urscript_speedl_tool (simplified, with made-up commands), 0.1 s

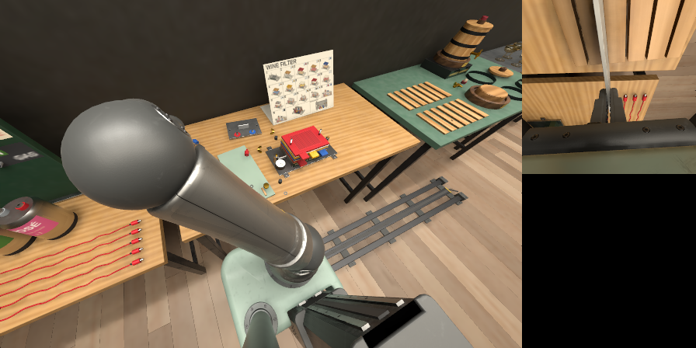R -319 544 337, -30 94 -16, 47 0 -88, 3. Base. Camera 676, 0 83 56, 100 0 0

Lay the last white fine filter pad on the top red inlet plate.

speedl(in_tool([0.019, 0.012, -0.198, 0.10, -0.08, -0.13]), a=5)
rq_move(247)
set_base([0.000, 0.000, 0.00])
